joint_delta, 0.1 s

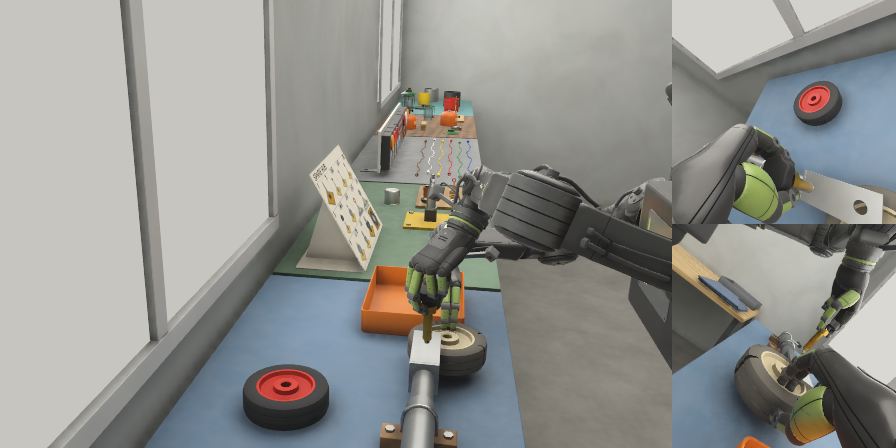R joints 37 49 -38 97 120 -67 -69, 432 -135 64, 1 51 -86, -1 86 51, 27, tips 15 31 123, 23 73 125, 6 73 125, -10 42 57, -22 40 52. L joints 112 10 -102 98 82 -103 129, 471 27 180, 0 0 -100, -71 -70 0, 19, tips 15 -28 124, 23 -62 125, 6 -63 125, -10 -43 56, -22 -42 51. Torso joints 398. Base. Camera 451 1068 652, 17 -94 -30, -98 -18 1

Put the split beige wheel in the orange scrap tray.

R445550520581518535507485t505537481i498480494m499480492r499501499l500500500 L501500501500501499499485t501479493i499511496m500511495r500500500l500500500 B500500500
